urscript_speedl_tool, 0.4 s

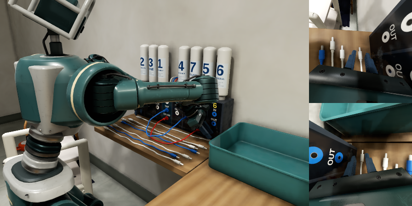R 254 445 948, 62 78 -8, -41 23 -88, 27. L -98 449 1266, -25 80 55, 85 -10 53, 27. Base. Camera 1273, 0 29 96, 100 1 0

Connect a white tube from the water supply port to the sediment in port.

speedl(in_tool([-0.007, 0.001, 0.004, 0.00, 0.00, 0.00]), a=5) # right
rq_move(192) # right
speedl(in_tool([-0.007, 0.002, 0.006, 0.01, 0.00, -0.02]), a=5) # left
rq_move(192) # left
set_base([0.000, 0.000, 0.000])
